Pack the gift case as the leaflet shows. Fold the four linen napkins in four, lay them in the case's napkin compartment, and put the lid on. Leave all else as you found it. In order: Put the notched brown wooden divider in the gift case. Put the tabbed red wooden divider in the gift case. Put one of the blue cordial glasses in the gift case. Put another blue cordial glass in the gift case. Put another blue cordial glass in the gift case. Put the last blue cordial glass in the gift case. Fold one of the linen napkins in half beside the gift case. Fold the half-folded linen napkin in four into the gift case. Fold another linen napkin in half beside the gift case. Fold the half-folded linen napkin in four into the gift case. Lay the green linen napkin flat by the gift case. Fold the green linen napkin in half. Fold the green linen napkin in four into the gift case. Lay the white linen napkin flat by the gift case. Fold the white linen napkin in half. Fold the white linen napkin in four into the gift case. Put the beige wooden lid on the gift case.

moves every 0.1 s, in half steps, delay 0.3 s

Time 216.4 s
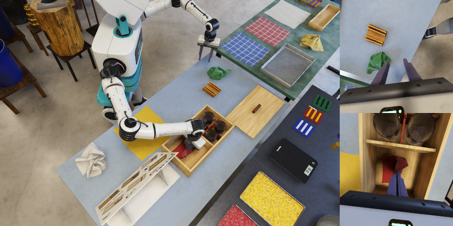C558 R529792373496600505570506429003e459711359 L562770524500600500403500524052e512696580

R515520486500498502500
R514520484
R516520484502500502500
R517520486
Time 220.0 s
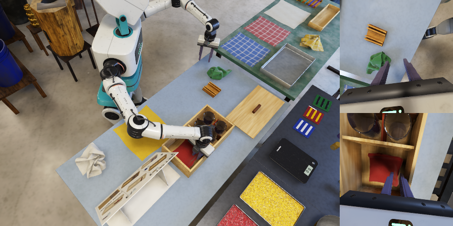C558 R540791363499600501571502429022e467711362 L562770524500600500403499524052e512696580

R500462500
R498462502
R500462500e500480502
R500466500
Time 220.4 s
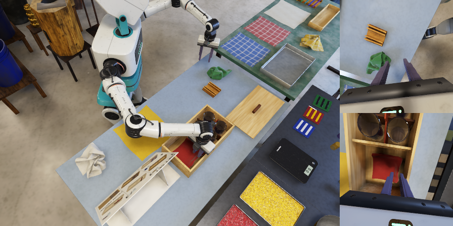C558 R540782363500600500571500429022e465708362 L562770524500600500403500524052e512696580

R500472500
R498480500500500500500
R500486500
R500492500
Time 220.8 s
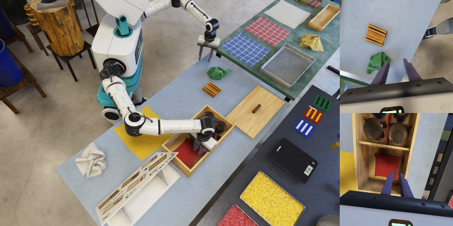C558 R540774363500600500571500429022e465705362 L562770524500600500403499524052e512697580

hold
hold
hold
hold
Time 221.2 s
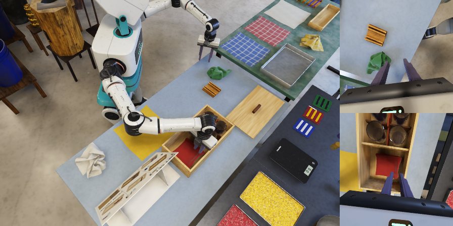C558 R540772363500600500571500429022e465704362 L562770524500600500403500524052e512696580

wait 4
R489500511500498500530 L489502487
R478498522500494500500 L475502470
R467498532500490500500 L461504456500502500500
R460498538500490500500 L454504446
R453498547500488500500 L447506437498504500500
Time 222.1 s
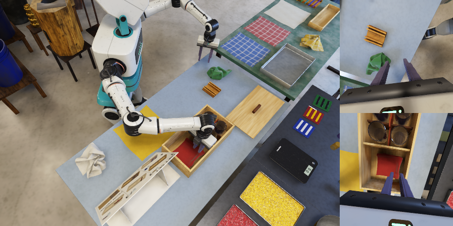C558 R537772365500600500572500431022e463704361 L559771521500600500403499524052e512696579

R447496552500486500500 L442506430e507490471
R445498554500486500500 L438506428500502500500e508484461
R445498554502486502500 L438506428500504500500
R445498554502484502500 L440508428
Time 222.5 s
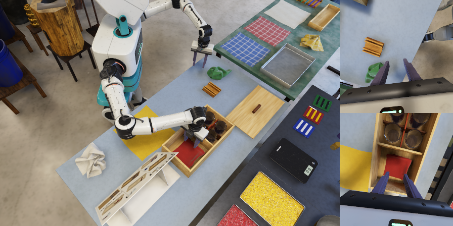C558 R527771375500600499578499438052e454705357 L548772508500600500404500527052e513695574

R445498554502484502500 L440508428
R447502552500486502500 L438506428500504500500
R447506552500486500500 L438506428e506494439
R445510554502486500500 L440506428e502492439
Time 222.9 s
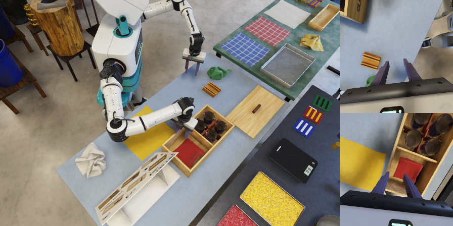C558 R515771387500600499585499447052e447707355 L535773492500600500404500528052e516694564

R445512552502488502500 L440506430498504500500e500494440
R447514552500488502500 L438506430
R449516552500488502500 L440506430
R453516547502488502500 L447508435500502500500
